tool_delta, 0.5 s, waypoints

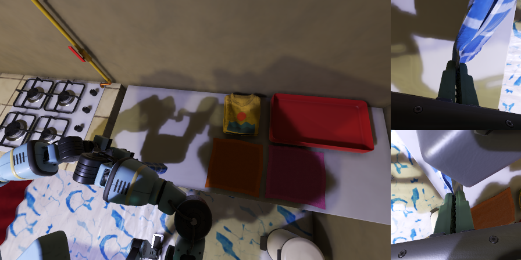R -295 664 117, 22 96 20, 36 -27 89, 3. L -424 728 191, 21 96 20, -36 26 -90, 4. Base. Camera 898, -10 93 35, 99 11 0

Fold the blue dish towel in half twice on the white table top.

R518454472522477521501 L490530500477523522501
